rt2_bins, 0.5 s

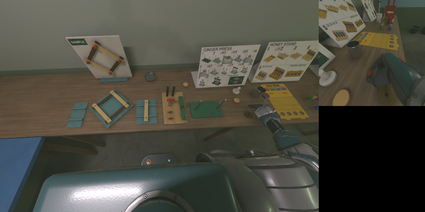R 442 -718 33, 60 -2 -80, -2 -100 1, 9, tips 15 29 125, 15 61 126, 7 44 65, -10 42 58, -22 41 52. Base. Head -4 62. Camera 117 -11 726, 47 -2 -88, -6 -100 0

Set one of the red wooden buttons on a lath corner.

0 88 129 170 128 127 137 255 128 128 128 128 128 128 128 128 128 128 128 128 128 128 128 128 128 128 128 128
